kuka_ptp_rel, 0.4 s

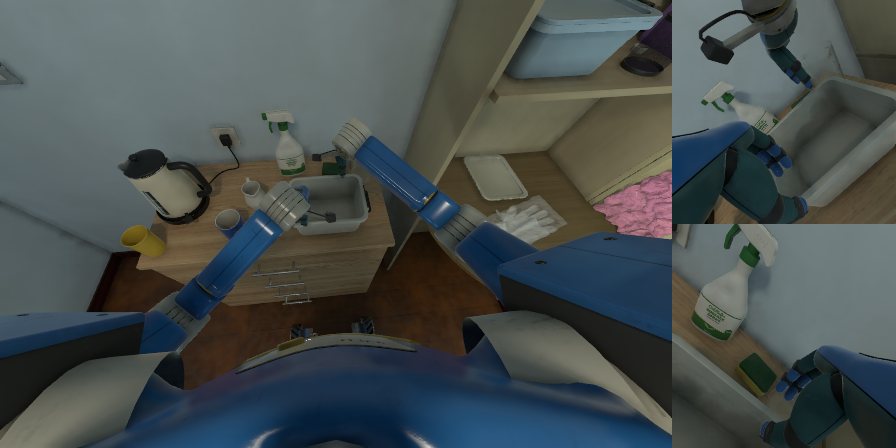R joints 39 22 -36 90 14 -82 48, 644 -82 211, 0 -1 -100, 100 -8 0, 38, tips 15 20 124, 21 73 126, 5 73 125. L joints 19 19 -40 122 0 -96 48, 476 45 211, 1 0 -100, -100 1 -1, 38, tips 15 -21 124, 21 -74 125, 4 -74 125. Torso joints 725. Base. Camera 122 -7 749, 50 -5 -86, -10 -99 0

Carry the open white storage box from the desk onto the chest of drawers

R: PTP_REL {A1 -4.35, A2 2.59, A3 0.05, A4 15.48, A5 -0.48, A6 -9.98, A7 2.84}
R: GRIP(38.0)
L: PTP_REL {A1 -2.59, A2 -0.06, A3 -3.62, A4 11.53, A5 -3.33, A6 -9.76, A7 1.46}
L: GRIP(38.2)
